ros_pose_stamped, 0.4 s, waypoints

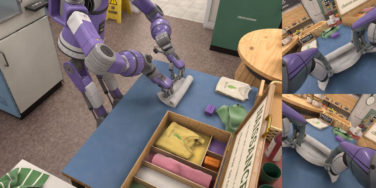R 455 -64 832, 1 16 -99, 100 9 3, 0, tips 18 44 122, 22 59 125, 4 57 124, -12 53 121. L 455 71 832, 1 -16 -99, -100 9 -3, 0, tips 16 -42 122, 19 -59 126, 4 -57 125, -12 -52 122. Base. Camera 786 -1007 1699, -33 67 -66, 89 45 0
right_pose: {position: {x: 0.4554, y: -0.0639, z: 0.8324}, orientation: {x: -0.672, y: -0.736, z: -0.063, w: 0.049}}
right_gripper: {position: 0.0000}
right_thumb: {thumb_x: 0.0178, thumb_y: 0.0436, thumb_z: 0.1220}
right_index: {index_x: 0.0225, index_y: 0.0588, index_z: 0.1253}
right_middle: {middle_x: 0.0041, middle_y: 0.0569, middle_z: 0.1239}
right_ring: {ring_x: -0.0122, ring_y: 0.0534, ring_z: 0.1213}
left_pose: {position: {x: 0.4554, y: 0.0712, z: 0.8321}, orientation: {x: 0.673, y: -0.735, z: 0.063, w: 0.048}}
left_gripper: {position: 0.0004}
left_thumb: {thumb_x: 0.0156, thumb_y: -0.0422, thumb_z: 0.1224}
left_index: {index_x: 0.0188, index_y: -0.0586, index_z: 0.1256}
left_middle: {middle_x: 0.0042, middle_y: -0.0567, middle_z: 0.1245}
left_ring: {ring_x: -0.0124, ring_y: -0.0523, ring_z: 0.1216}
base: {forward: 0.0000, left: 0.0000, turn_left: 0.000}

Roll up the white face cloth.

right_pose: {position: {x: 0.4688, y: -0.0638, z: 0.8511}, orientation: {x: -0.675, y: -0.731, z: -0.011, w: 0.097}}
right_thumb: {thumb_x: 0.0209, thumb_y: 0.0786, thumb_z: 0.1001}
right_index: {index_x: 0.0195, index_y: 0.0342, index_z: 0.1139}
right_middle: {middle_x: 0.0050, middle_y: 0.0471, middle_z: 0.1190}
right_ring: {ring_x: -0.0122, ring_y: 0.0524, ring_z: 0.1213}
left_pose: {position: {x: 0.4692, y: 0.0712, z: 0.8520}, orientation: {x: 0.676, y: -0.730, z: 0.014, w: 0.094}}
left_gripper: {position: 0.0000}
left_thumb: {thumb_x: 0.0176, thumb_y: -0.0582, thumb_z: 0.1164}
left_index: {index_x: 0.0198, index_y: -0.0446, index_z: 0.1206}
left_middle: {middle_x: 0.0049, middle_y: -0.0515, middle_z: 0.1222}
left_ring: {ring_x: -0.0124, ring_y: -0.0513, ring_z: 0.1216}
